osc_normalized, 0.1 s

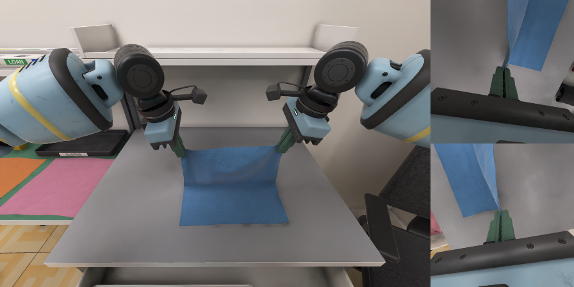R 600 -171 274, 21 19 -96, 98 1 21, 2. L 591 87 269, 20 -19 -96, -98 -2 -20, 2. Base. Head 0 36. Camera 242 0 544, 81 0 -59, 0 -100 0

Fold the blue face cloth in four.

[0.037, -0.001, -0.040, 0.000, -0.005, 0.013, 1.00, 0.028, -0.005, -0.039, -0.002, -0.026, 0.006, 1.00, 0.000, 0.000, 0.000, 0.000, 0.000]
